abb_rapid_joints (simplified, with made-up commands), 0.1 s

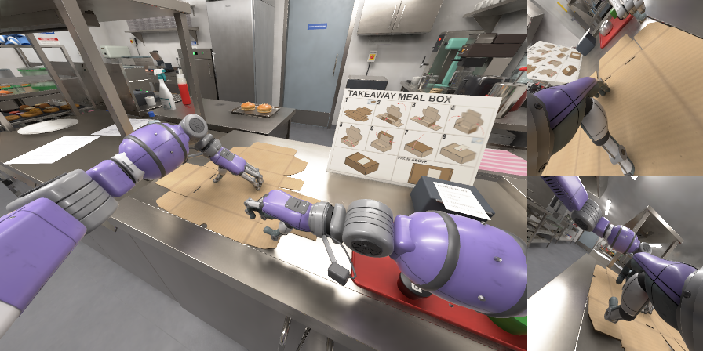R joints 97 42 -82 120 60 -19 11, 444 91 945, 17 57 -81, 23 77 59, 18, tips 17 23 106, 17 69 107, 6 43 74, -10 40 66. L joints 100 40 -59 62 103 -79 -79, 619 207 899, 17 -3 -98, 2 100 -2, 96, tips 13 31 111, 20 -121 113, 4 -122 114, -13 -125 110. Torso joints 376. Base. Head 13 36. Camera 187 19 1271, 80 18 -58, 22 -98 0
T_ROB_R: MoveAbsJ [96.7,41.7,-81.9,120.0,60.0,-19.0,11.1], v10, fine, tool0;
T_ROB_R: g_MoveTo 17.7;
T_ROB_R: Set_thumb [16.9,23.3,106.1];
T_ROB_R: Set_index [17.5,68.8,107.3];
T_ROB_R: Set_middle [6.1,43.2,74.4];
T_ROB_R: Set_ring [-10.1,40.1,66.0];
T_ROB_L: MoveAbsJ [100.2,39.7,-59.3,62.2,102.9,-79.0,-78.9], v10, fine, tool0;
T_ROB_L: g_MoveTo 96.0;
T_ROB_L: Set_thumb [13.0,30.6,111.4];
T_ROB_L: Set_index [20.1,-121.4,112.8];
T_ROB_L: Set_middle [3.7,-122.4,113.6];
T_ROB_L: Set_ring [-12.7,-125.2,110.0];
Set_torso [375.5];
Set_base [0.0,0.0,0.0];
Set_head [12.6,35.5];

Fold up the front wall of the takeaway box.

T_ROB_R: MoveAbsJ [96.9,42.2,-82.4,119.9,60.8,-18.4,10.4], v20, fine, tool0;
T_ROB_R: g_MoveTo 13.4;
T_ROB_R: Set_thumb [16.9,26.3,106.1];
T_ROB_R: Set_index [17.5,64.8,107.3];
T_ROB_R: Set_middle [5.5,43.5,74.2];
T_ROB_R: Set_ring [-10.1,40.1,66.6];
T_ROB_L: MoveAbsJ [99.6,39.3,-59.3,61.1,103.2,-78.8,-79.9], v50, fine, tool0;
T_ROB_L: Set_thumb [15.3,22.8,115.8];
T_ROB_L: Set_index [20.9,-117.6,115.1];
T_ROB_L: Set_middle [3.8,-121.3,114.2];
T_ROB_L: Set_ring [-12.7,-125.8,109.3];
Set_base [0.0,0.1,0.0];
